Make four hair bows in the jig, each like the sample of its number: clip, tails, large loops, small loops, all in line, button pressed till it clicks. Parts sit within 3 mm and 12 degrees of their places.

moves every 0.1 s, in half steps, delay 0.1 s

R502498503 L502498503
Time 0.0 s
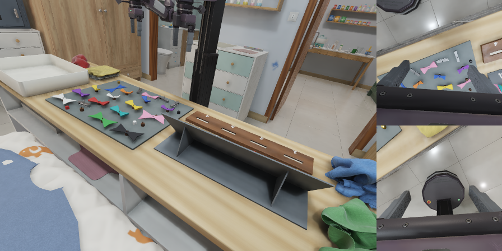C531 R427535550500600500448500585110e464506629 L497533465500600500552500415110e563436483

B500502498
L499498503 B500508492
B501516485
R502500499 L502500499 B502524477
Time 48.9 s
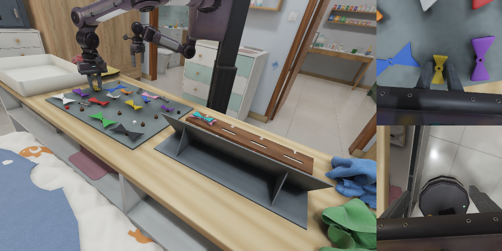C531 R426582560500600500523500597110e507555590 L401589455500600500424500435023e464489431

L502498503498500501492
hold
hold
hold
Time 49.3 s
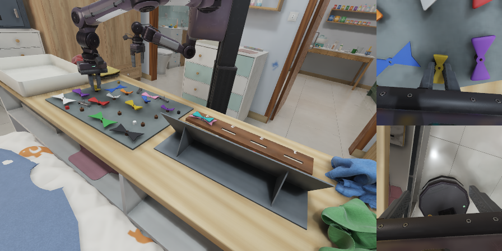C531 R426582560500600500523500597110e507555590 L401589455500600500424500435017e464489431

hold
hold
L503496501500500500494
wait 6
L503482501
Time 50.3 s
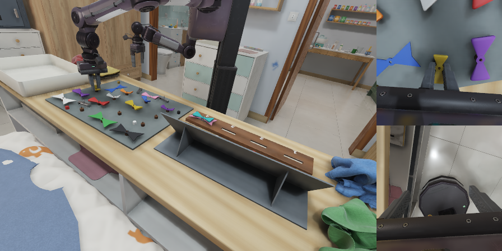C531 R426582560500600500523500597110e507555590 L401589455500600500424500435014e464489431

L504466500
L511442498500498500500
L526430493e515460476
L558450480500496500500e540458455
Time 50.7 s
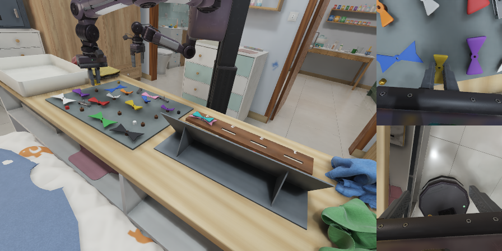C531 R426582560500600500523500597110e507555590 L402580454500600500425500434014e466486429

L590482466500494500500
L605498459502494499500
L604500458502494499500
L602500459499494498500
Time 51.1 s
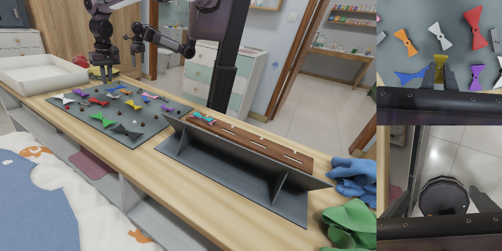C531 R426582560500600500523500597110e507556589 L421576447499600500427500431014e480481416

L600498460499494498500
L600498460500492500500
L602498459500492500500
L601500457499494498500
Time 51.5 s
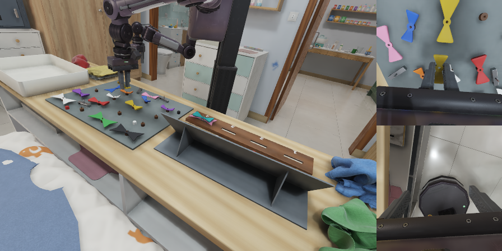C531 R426582560500600500523500597110e507556589 L443576437499600500431499427014e502482406

L600500456499494498500
L600498456500494500500
L600498456500494500500
L601498454502494499500
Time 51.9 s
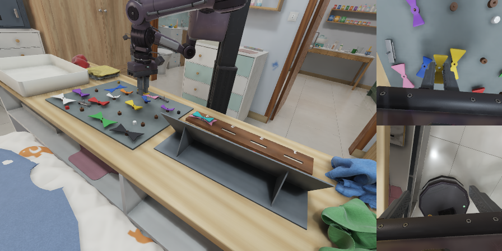C531 R426582560500600500523500597110e507556589 L465576427499600500435499424014e527483404

L599498454500492500500
L598498452500492500500e599476536
L598498452499494498500e592474541
L601498457499494498500e588476548
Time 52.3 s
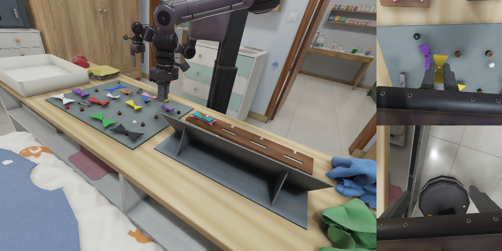C531 R426582560500600500523500597110e507556589 L487576416500600500439500421014e552480410

L602500463500492500500e586480557
L605504471500494500500e576480560
L605510478498494501500e570480565
L594514488e549474554
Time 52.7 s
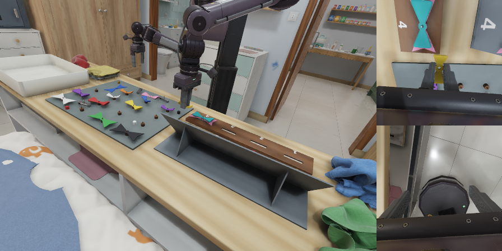C531 R426582560500600500523500597110e507556589 L509577409500600500443500418014e571475423

L579514494500498500500e526460538
L558510498e508460521
L536504501e504472514
L518500503e503486508
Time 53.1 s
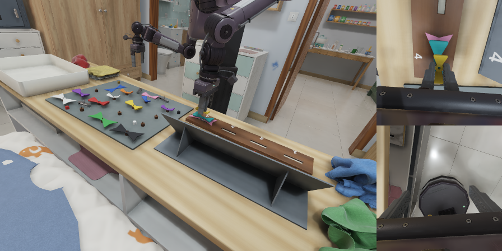C531 R426582560500600500523500597110e507556589 L523580407500600500444500417014e579468432

hold
hold
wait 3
L499500503
hold
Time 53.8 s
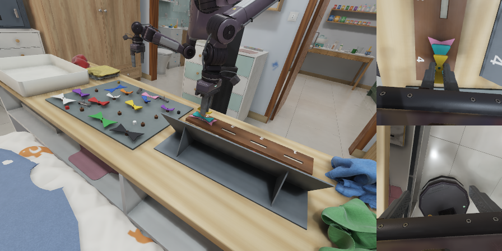C531 R426582560500600500523500597110e507556589 L525580408500600500444500417014e579466433

L501500502
hold
hold
L501506502e492496491
L501512502e487492487
